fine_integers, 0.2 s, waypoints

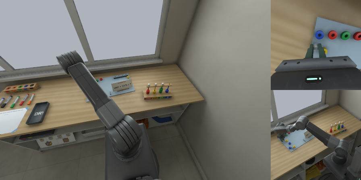R 688 316 38, -1 0 -100, 40 -92 0, 17. Base. Head -11 49. Camera -90 -13 764, 64 -13 -75, -20 -98 0
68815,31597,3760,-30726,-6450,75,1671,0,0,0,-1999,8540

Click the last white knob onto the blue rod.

68413,30252,7451,-30767,-6317,118,0,3,0,2,-1997,8539
